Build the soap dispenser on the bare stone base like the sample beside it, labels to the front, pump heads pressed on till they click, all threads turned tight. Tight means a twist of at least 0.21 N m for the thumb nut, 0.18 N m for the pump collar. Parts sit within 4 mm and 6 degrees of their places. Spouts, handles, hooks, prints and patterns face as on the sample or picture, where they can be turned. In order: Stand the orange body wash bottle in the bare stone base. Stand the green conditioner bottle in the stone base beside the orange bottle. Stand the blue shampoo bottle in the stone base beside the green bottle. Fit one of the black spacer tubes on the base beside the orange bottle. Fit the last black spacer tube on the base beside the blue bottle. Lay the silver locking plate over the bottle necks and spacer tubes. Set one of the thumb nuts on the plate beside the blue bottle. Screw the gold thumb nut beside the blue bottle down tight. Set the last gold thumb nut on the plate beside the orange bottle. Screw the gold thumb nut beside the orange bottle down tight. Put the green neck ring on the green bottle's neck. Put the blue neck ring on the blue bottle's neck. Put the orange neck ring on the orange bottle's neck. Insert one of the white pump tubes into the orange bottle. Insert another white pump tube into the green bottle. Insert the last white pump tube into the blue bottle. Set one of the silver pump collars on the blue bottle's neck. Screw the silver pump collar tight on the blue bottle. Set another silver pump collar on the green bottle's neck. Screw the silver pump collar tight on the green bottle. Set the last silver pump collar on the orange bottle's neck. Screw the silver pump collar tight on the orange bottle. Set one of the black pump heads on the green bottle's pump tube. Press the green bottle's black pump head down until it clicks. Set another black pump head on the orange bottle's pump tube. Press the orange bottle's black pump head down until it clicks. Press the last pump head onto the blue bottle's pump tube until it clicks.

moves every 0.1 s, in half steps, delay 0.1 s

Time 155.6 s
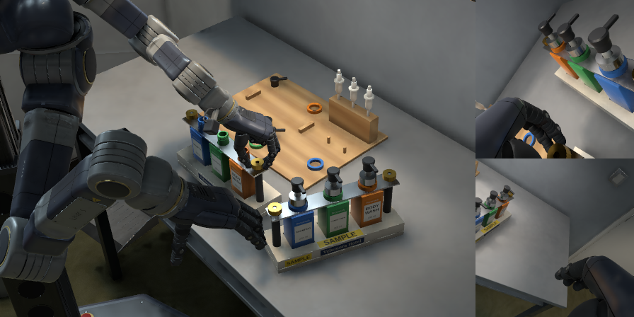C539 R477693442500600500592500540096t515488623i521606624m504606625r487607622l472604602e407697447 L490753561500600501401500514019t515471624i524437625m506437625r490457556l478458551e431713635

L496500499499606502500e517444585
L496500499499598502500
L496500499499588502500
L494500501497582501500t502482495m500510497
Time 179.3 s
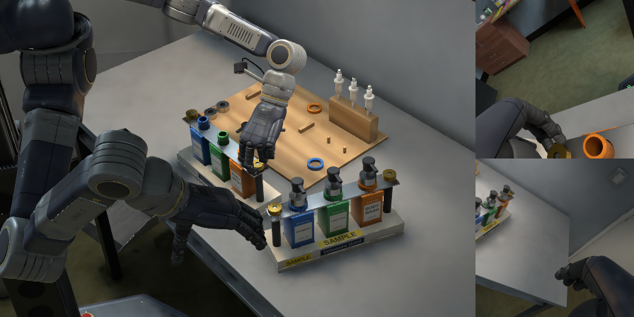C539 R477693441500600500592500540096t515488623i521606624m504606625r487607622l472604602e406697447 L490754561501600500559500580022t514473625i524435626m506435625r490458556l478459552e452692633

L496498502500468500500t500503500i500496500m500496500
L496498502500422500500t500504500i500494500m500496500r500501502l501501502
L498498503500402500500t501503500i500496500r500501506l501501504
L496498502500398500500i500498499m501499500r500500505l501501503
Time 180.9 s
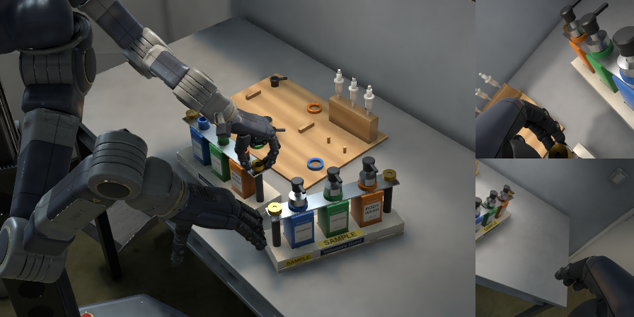C539 R477693441500600500592500540096t515488623i521606624m504606625r487607622l472604602e407698447 L490754561500600499408499462026t515474625i524433625m507434625r490460566l479461559e428718622

L496500502504486501500t501500500i500504500m500505500
L498500503502542501500t500501500i500504501m500501500
L498500503499584502500i499505500e462512566
L496500502500602500500t500498500i499501500m500502500
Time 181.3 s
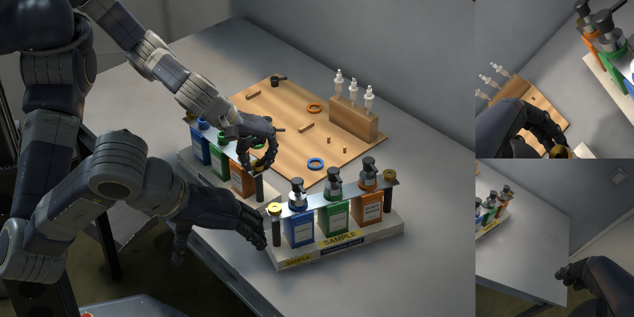C539 R477693441500600500592500540096t515488623i521606624m504606625r487607622l472604602e407698447 L490754561499600500403499476024t515475625i524436626m507436626r490460566l479461559e428719623

L494500501500606500500t501490498i499504498m500506498r500500499e466496574
L494500498500608500500t501484496i499508497m499508497r500500497l500500498
L496500499500608500500t501480494i498512496m499510495e515460576
L496500499500602500500t501482495r500500497l501500497
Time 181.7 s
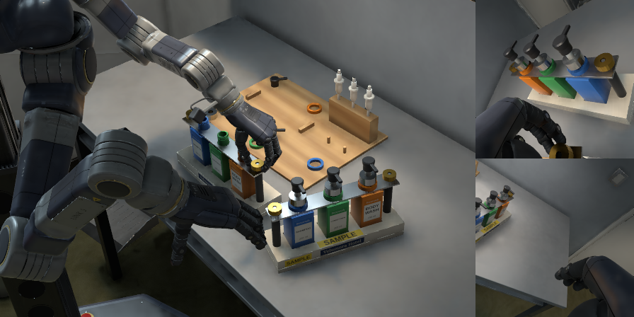C539 R477693441500600500592500540096t515488623i521606624m504606625r487607622l472604602e407697447 L490754561500600501411500545020t515472624i524436626m506438625r490460564l479461558e423717635

L494500501499596502500r500500497
L494500501499594502500l501500498
L496500502499594502500r500500497l500500498
L495500504501594503500
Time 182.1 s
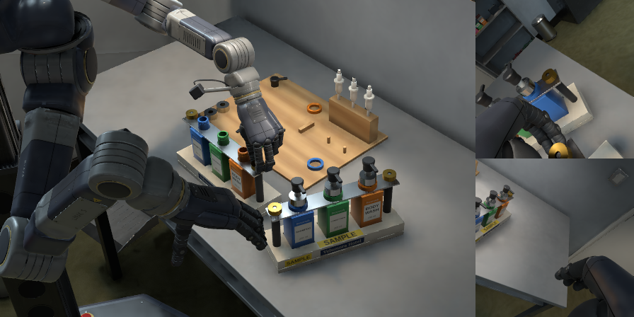C539 R478693441500600500592500540096t515488623i521606624m504606625r487607622l472604602e406697447 L490754561501600501472499596019t515471624i524436626m506438625r491460560l479461555e437702647

L495500504501598503500r499500497l500500498
L495500504499604502500t501490497i499507498m500506498r500500499
L495498504499606502500t500498500i500501500m500501500r500500501l500500501
L495498504499590502500t500501500i500499500m500499500
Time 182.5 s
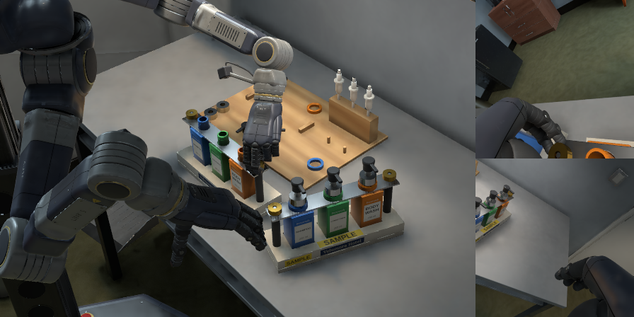C539 R477693441500600500592500540096t515488623i521606624m504606625r487607622l472604602e406697447 L490754561501600500546500589020t515472624i524435626m505437626r491460559l479461554e450694635

L496498502501550503500t500503500i500498500m500498500
Lt501504500i500497500m500497500
Lt501505500i500495500m500494500r500500501l501500501
L496496502500500500500t500503500m501494500r500500503l500500502
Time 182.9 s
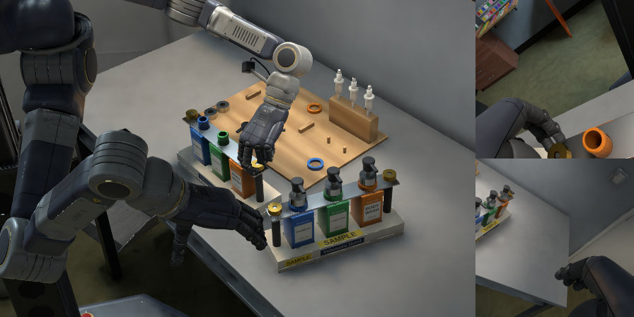C539 R477693441500600500592500540096t515488623i521606624m504606625r487607622l472604602e406697447 L490754561500600500564500577029t515476624i524431626m505433626r491460560l479461555e454692630

Li500498499m501496499r500499503
Lr499499503l500500502
Lr500500502l500500502
Lr500500502
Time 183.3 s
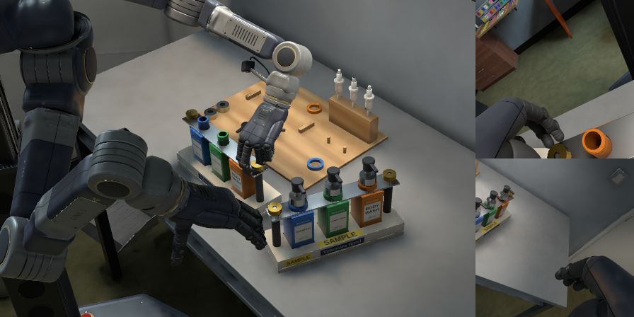C539 R477693441500600500592500540096t515488623i521606624m504606625r487607622l472604602e406697447 L490754561500600500564500577033t515477624i524429625m506429625r490459564l479461557e454692630

Lm500501500r500500502l500500502e504494501
hold
L497498501
hold
